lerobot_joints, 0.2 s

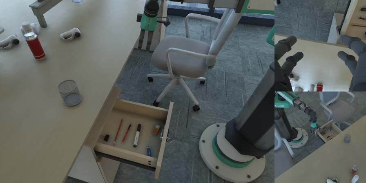R joints 39 74 74 -7 -81 -93, 552 -443 938, 5 -20 -98, 59 80 -13, 81, tips 18 -52 147, 18 45 147, -18 45 147, -18 -45 147. Torso joints 849. Camera 954 222 1428, -32 -60 -74, -88 48 -1
{"j1.pos": 38.9, "j2.pos": 74.2, "j3.pos": 74.2, "j4.pos": -7.0, "j5.pos": -80.6, "j6.pos": -92.7, "grip.pos": 64, "thumb_x.pos": 18.4, "thumb_y.pos": -52.1, "thumb_z.pos": 146.7, "index_x.pos": 18.4, "index_y.pos": 44.7, "index_z.pos": 146.8, "middle_x.pos": -18.4, "middle_y.pos": 44.7, "middle_z.pos": 146.8, "ring_x.pos": -18.4, "ring_y.pos": -44.7, "ring_z.pos": 146.8, "t1.pos": 848.8}

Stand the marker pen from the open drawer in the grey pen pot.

{"j1.pos": 34.9, "j2.pos": 69.7, "j3.pos": 69.7, "j4.pos": -9.7, "j5.pos": -77.2, "j6.pos": -74.7, "grip.pos": 49, "thumb_x.pos": 18.4, "thumb_y.pos": -43.1, "thumb_z.pos": 146.7, "index_x.pos": 18.4, "index_y.pos": 32.7, "index_z.pos": 146.8, "middle_x.pos": -18.4, "middle_y.pos": 32.7, "middle_z.pos": 146.8, "ring_x.pos": -18.4, "ring_y.pos": -32.7, "ring_z.pos": 146.8, "t1.pos": 848.8}
